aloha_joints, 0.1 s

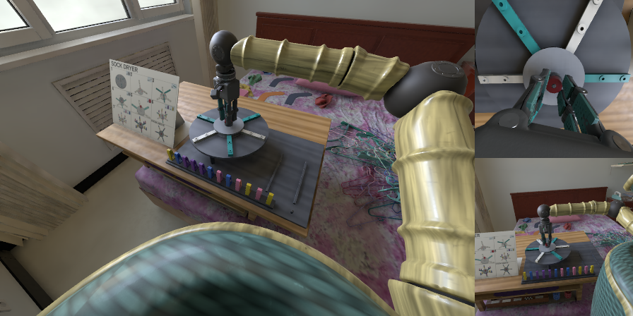R joints 104 3 92 92 105 92 -67, 610 269 149, 0 0 -100, 40 92 0, 26. Torso joints 480. Camera 122 29 525, 60 25 -76, 38 -93 0
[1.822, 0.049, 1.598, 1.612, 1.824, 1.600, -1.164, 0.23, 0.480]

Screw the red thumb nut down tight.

[1.849, 0.050, 1.570, 1.611, 1.851, 1.573, -0.727, 0.19, 0.479]
